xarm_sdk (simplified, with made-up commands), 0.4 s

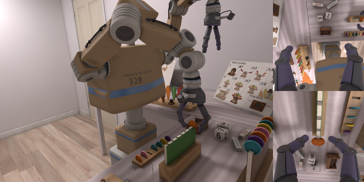R 419 -96 124, 0 0 -100, -100 0 0, 49, tips 0 -33 146, 0 33 147. L 370 173 384, 0 0 -100, 0 -100 0, 126, tips 0 75 146, 0 -74 147. Base. Camera 718 -642 424, -71 66 -25, 70 71 -8
right.set_servo_cartesian([419.0, -95.6, 124.1, -179.8, 0.1, -90.1])
right.set_gripper_position(331)
right.move_thumb(0.0, -33.0, 146.2)
right.move_index(0.0, 32.6, 146.9)
left.set_servo_cartesian([370.1, 173.2, 384.2, -180.0, 0.1, 0.0])
left.set_gripper_position(850)
left.move_thumb(0.0, 74.6, 146.0)
left.move_index(0.0, -74.1, 146.5)
base.move(0.0, 0.0, 0.0)

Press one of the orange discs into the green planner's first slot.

right.set_servo_cartesian([418.9, -95.7, 135.3, -180.0, 0.0, -90.1])
right.set_gripper_position(333)
right.move_thumb(0.0, -32.9, 146.2)
right.move_index(0.0, 33.3, 146.9)
left.set_servo_cartesian([371.2, 173.4, 383.6, -180.0, 0.2, 0.0])
base.move(0.2, 0.1, 0.0)
